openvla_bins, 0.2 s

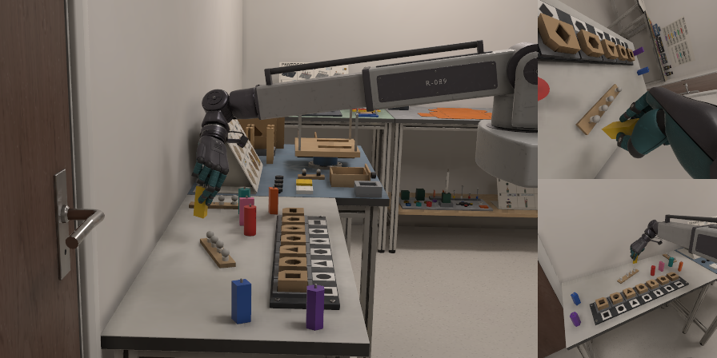R -147 42 1612, -40 92 7, 35 22 -91, 16, tips 15 31 122, 24 62 123, 6 60 123, -8 28 65, -17 31 57. Base. Camera 504, 2 -98 -22

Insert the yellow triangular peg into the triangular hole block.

164 135 100 129 124 126 3 128 130 127 128 127 128 128 127 127 128 128 128 128 128 128 128 128 128
